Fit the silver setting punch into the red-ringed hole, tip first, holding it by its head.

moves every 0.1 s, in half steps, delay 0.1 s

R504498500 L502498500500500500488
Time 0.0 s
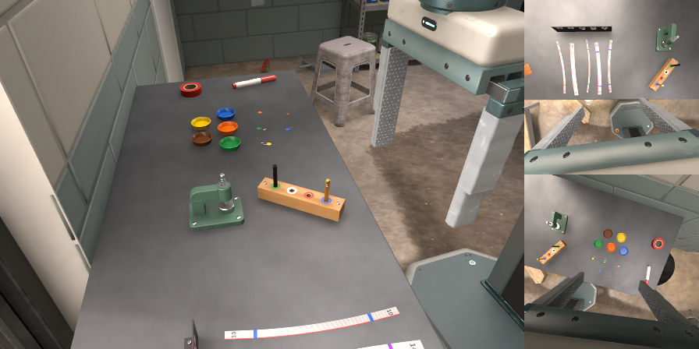C538 R491552467500600500471500596128e549497529 L540567331500600500471500596128e599511271

L498500504500500502500
L489502511500502504489
L474508524499506506500
L457514538499508510488
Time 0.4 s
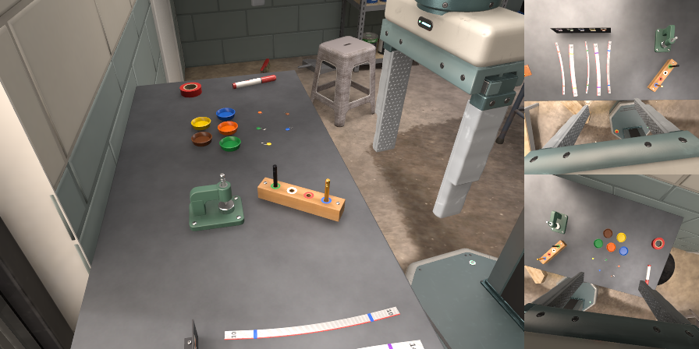C538 R492552467500600500471500596128e549497529 L538567333498600500472500596105e597511272

L438520554499510514500
L424524567500514518488
L413526578498516522500
L407528583498516524488e438518566
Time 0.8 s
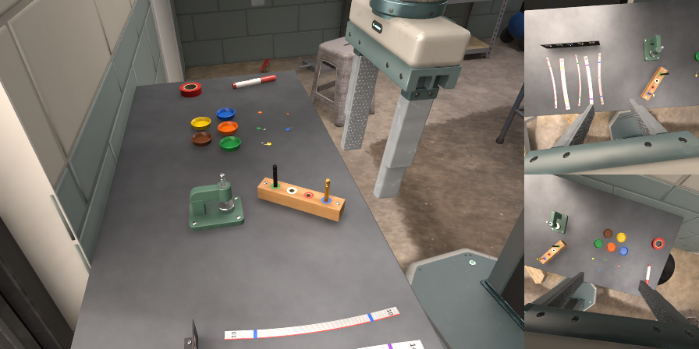C538 R491552467500600500471500596128e549497529 L525571344490599499479498598081e588514280

L405530585498516524500e440514570
L403530587498516524488
L403528587498518526500
L403528585498518526489
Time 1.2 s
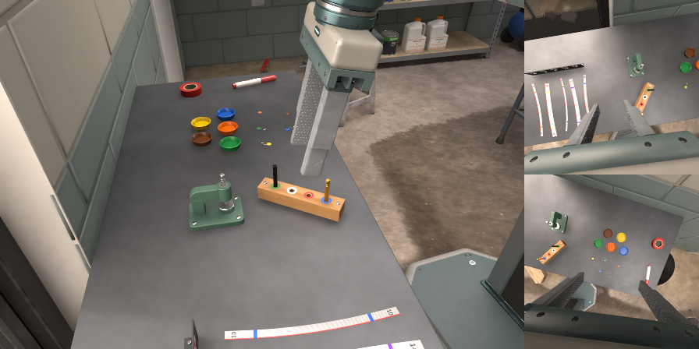C538 R491552467500600500471500596128e549497529 L508577358476597499489498599057e578516293

L403528585500518526500
L403528585500518526488
L405530585498516526500e459530576
L409536582498516524500e461530580
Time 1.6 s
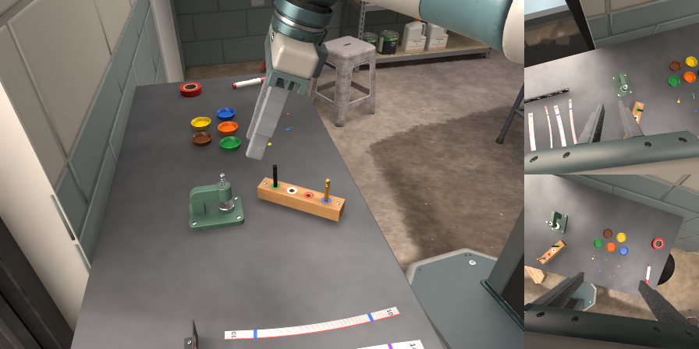C538 R491552467500600500471500596128e549497529 L491582373463593502500498600034e570522306

L424544569498516524500
L444556549500514520500
L466556529499510516500
L485546513499508512500
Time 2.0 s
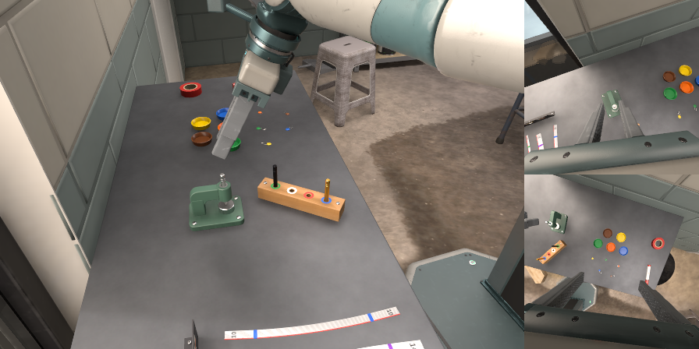C538 R491552467500600500471500596128e549497529 L479591383454588504508499600034e565528314

L496530504501506510500
hold
hold
L502498500500500500500
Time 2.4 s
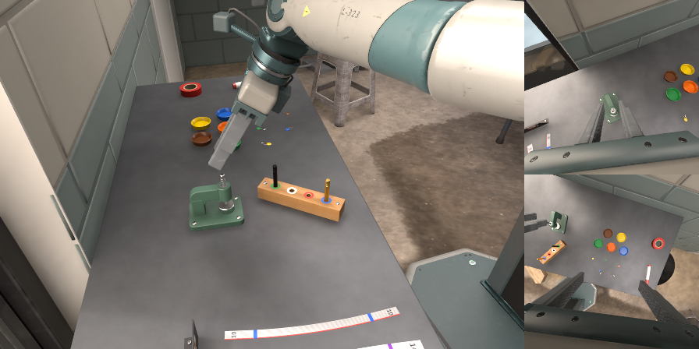C538 R491552467500600500471500596128e549497529 L479595384450586506511500599034e566531313

hold
hold
L504506498
L504516498
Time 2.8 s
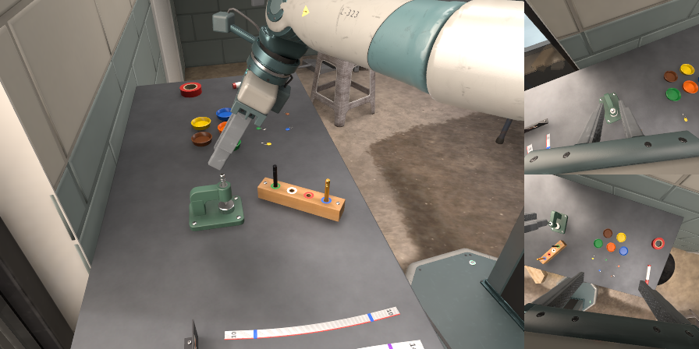C538 R491552467500600500471500596128e549497529 L478595384450587505510500599034e566531314

L504532498
L502542498
L502544500
L502540500
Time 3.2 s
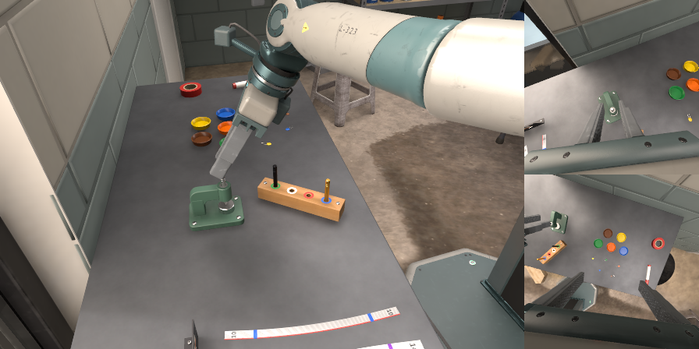C538 R491552467500600500471500596128e549497529 L479602384451587505510500599034e566535314

L502532500
L502524498e500514504
L504516498e499510506
Le500502502
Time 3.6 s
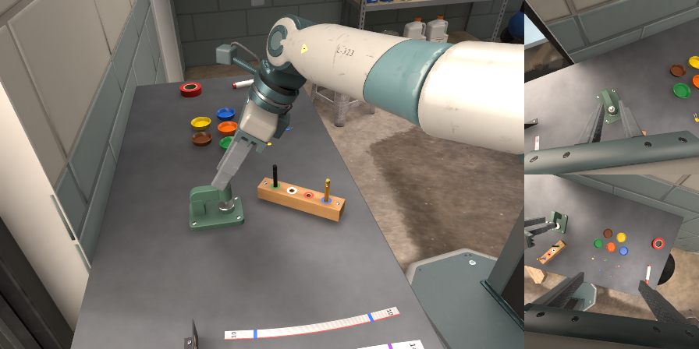C538 R491552467500600500471500596128e549497529 L478607384450587505510500599034e566538314

hold
L502498498500500500466
hold
hold
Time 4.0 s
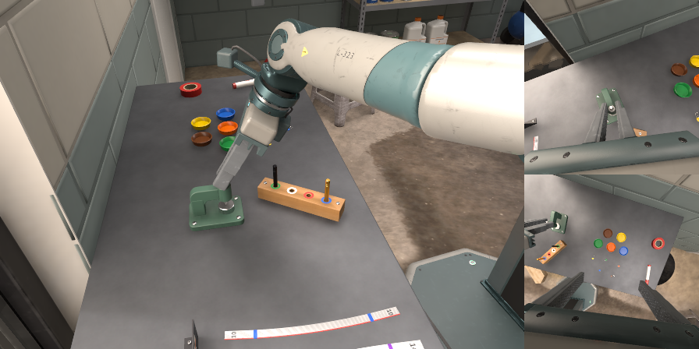C538 R491552467500600500471500596128e549497529 L478608383451587505510500599007e566538314

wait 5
L504494500
L506494499
hold
hold
hold
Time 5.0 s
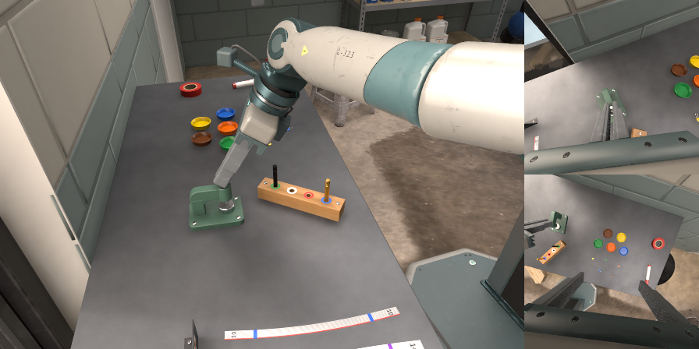C538 R491552467500600500471500596128e549497529 L478607383450587505510500599007e566538314

L506486499
L506472499
L506452499
L506440499
L506430499
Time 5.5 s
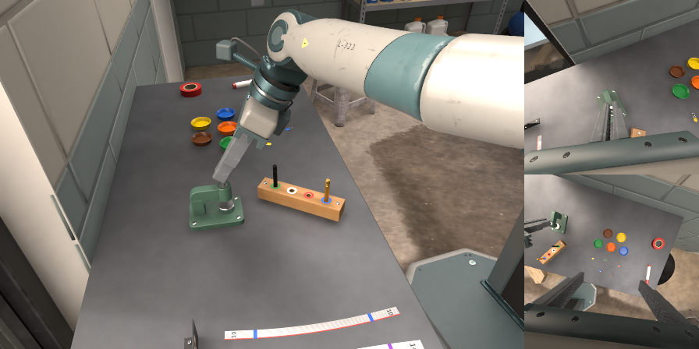C538 R491552467500600500471500596128e549497529 L479603383450587505510500599007e566534314

L512428499
L534434501e507460485
L560442503e510460477
L593462506e515470467
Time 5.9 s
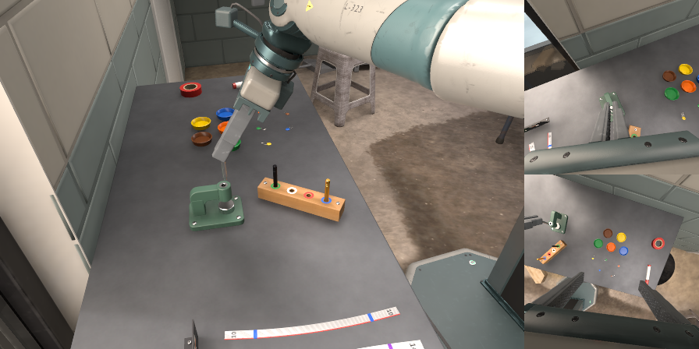C538 R491552467500600500471500596128e549497529 L482591384450587505510500599007e567527311

L615480508e519482460
L627496509
L629504509
L617522508
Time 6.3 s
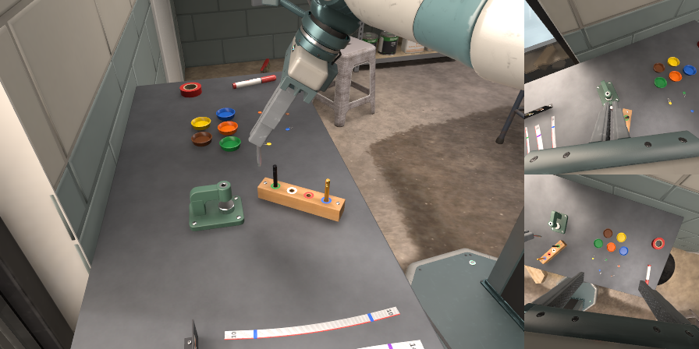C538 R491552467500600500471500596128e549497529 L500588386450586505510500599007e570525304

L599542507
L569562504
Re493502495 L542570502e500544498
L522562500e500536500
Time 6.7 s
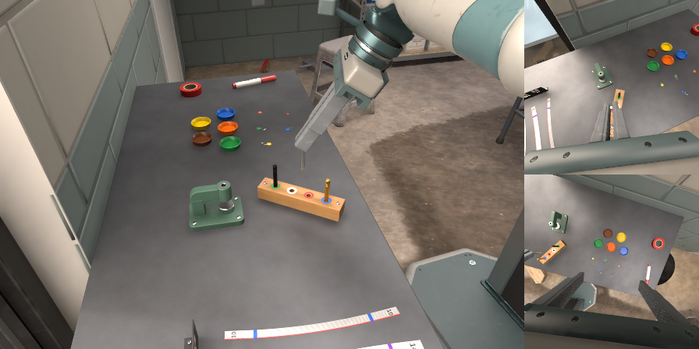C538 R491552467500600500471500596128e549497529 L516595387450587505510500599007e571531302

L510546501
L506526499
hold
hold
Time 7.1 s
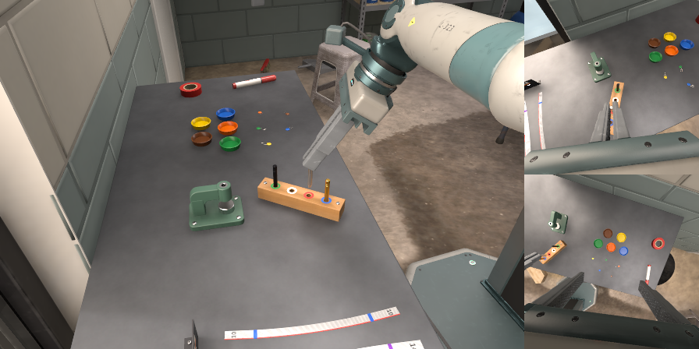C538 R491552467500600500471500596128e549497529 L517603387451587505510500599007e571534302

hold
hold
L502502498
L502506498
L502510500
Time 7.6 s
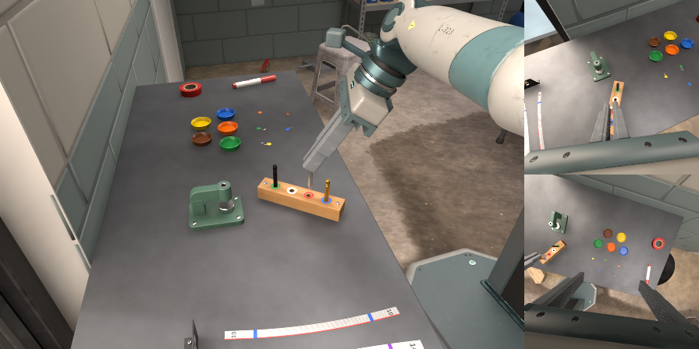C538 R491552467500600500471500596128e549497529 L517604387451587505510500599007e571535302

L502512500
L504512500
L504510498
L504510498
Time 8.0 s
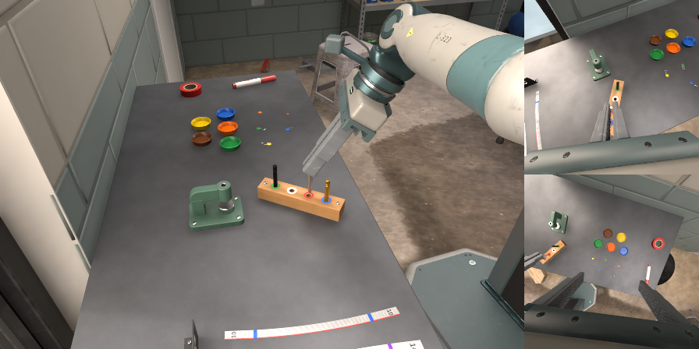C538 R491552467500600500471500596128e549497529 L517606387451587505510500599007e571536302

L502510498
L502512500
L502512500
L502512500
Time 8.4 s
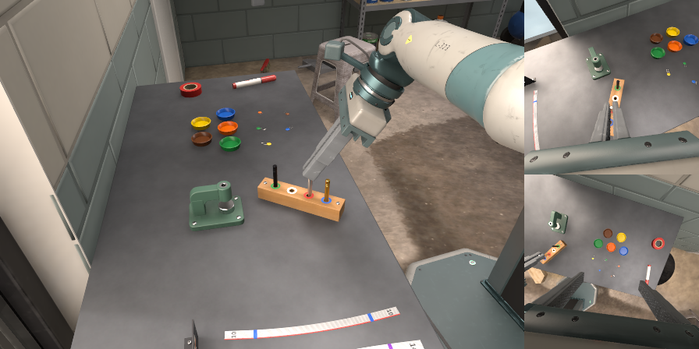C538 R491552467500600500471500596128e549497529 L517608387450587505510500599007e571538302

L504512500
L504512500
L504512500
L504512500
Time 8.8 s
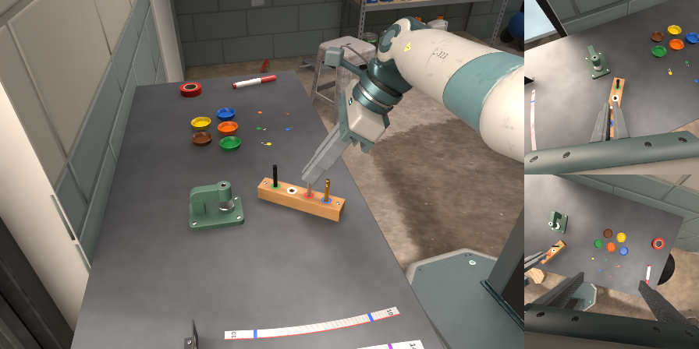C538 R491552467500600500471500596128e549497529 L517611387450587505510500599007e571540302

L504512500
L504510500
L506510499
hold
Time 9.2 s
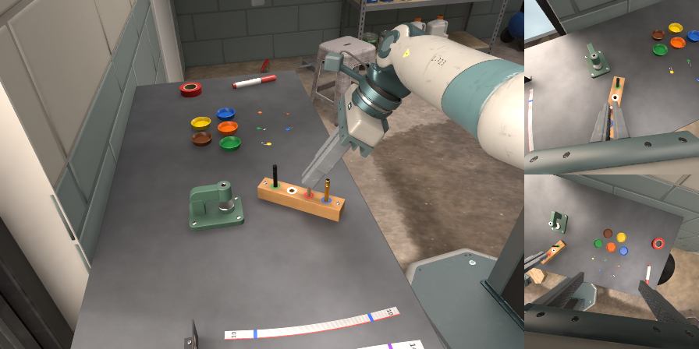C538 R492552467500600500471500596128e549497529 L517612387450586505510500599007e571541302

L502498500500500500500
L504498498
hold
hold
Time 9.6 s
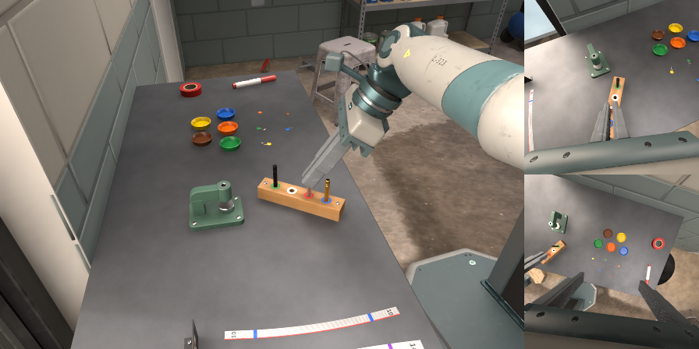C538 R491552467500600500471500596128e549497529 L517612387450586505510500599007e571541302

hold
L504498500
L504498500500500500527
hold
hold
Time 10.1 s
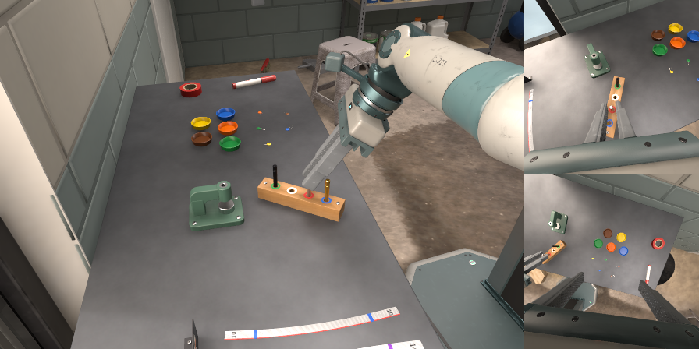C538 R491552467500600500471500596128e549497529 L517612387450586505510500599034e572541302

hold
L502496498
L502488498
L502476498
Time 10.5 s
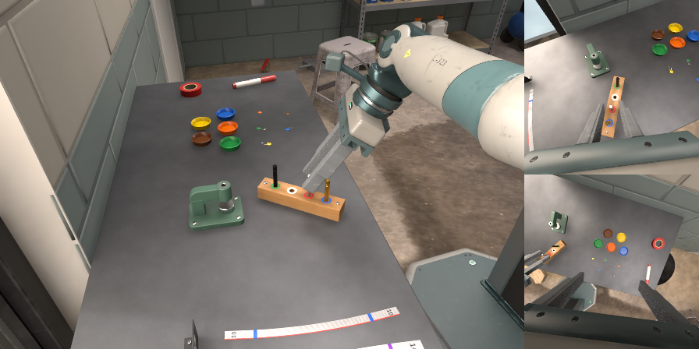C538 R491552467500600500471500596128e549497529 L517612387450586505510500599034e572541302

L504458498
L502440500
L502422500
L502412498e498442496
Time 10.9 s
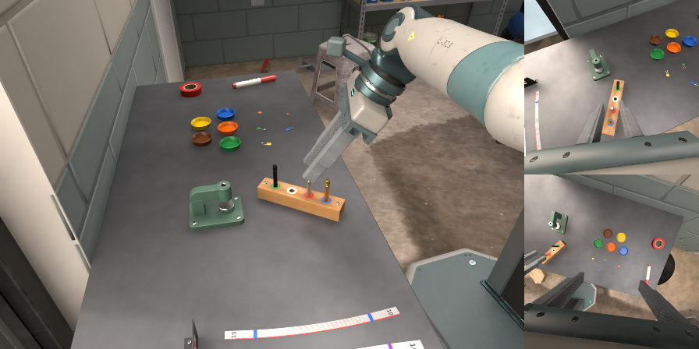C538 R491552467500600500471500596128e549497529 L517603387450586505510500599034e571536302

Re495500494 L502414498e500440498
L502424498
L504442500
L504460500
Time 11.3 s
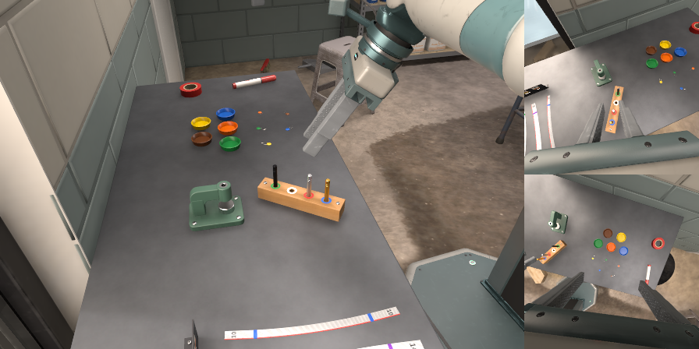C538 R491552467500600500471500596128e549497529 L517590387450586505510500599034e572526301

L504478500
hold
L502494498
hold
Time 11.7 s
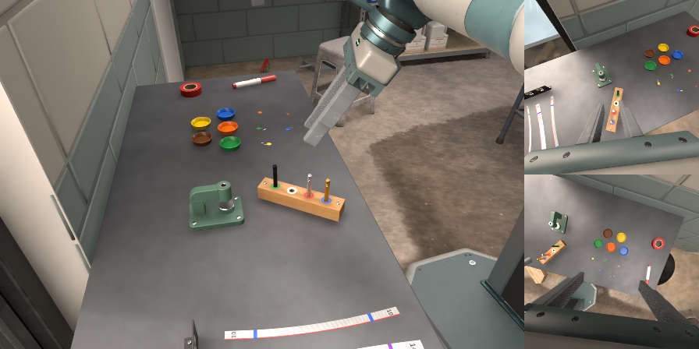C538 R491552467500600500471500596128e549497529 L517587387450586505510500599034e572525301

L502498498
hold
hold
hold
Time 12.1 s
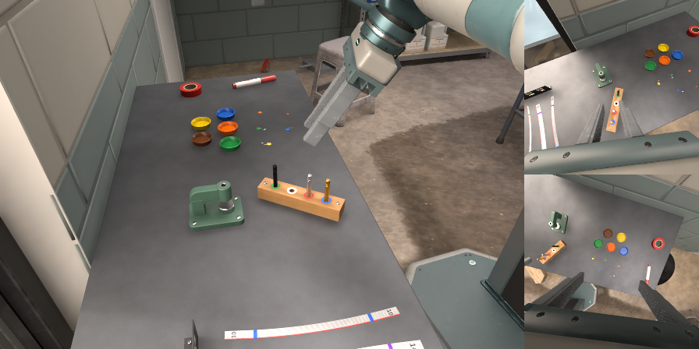C538 R491552467500600500471500596128e549497529 L517587387450586505510500599034e572525301

hold
hold
hold
hold
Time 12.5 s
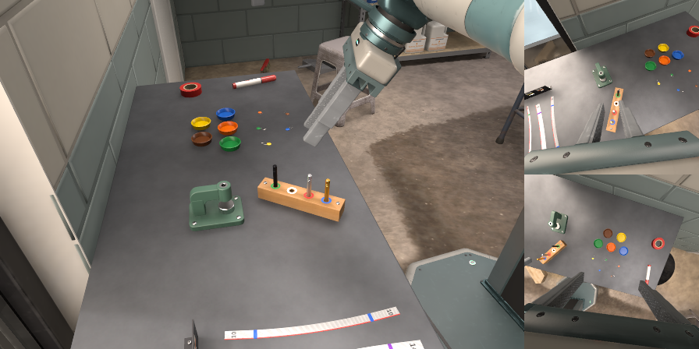C538 R491552467500600500471500596128e549497529 L517587387450586505510500599034e572525301

done
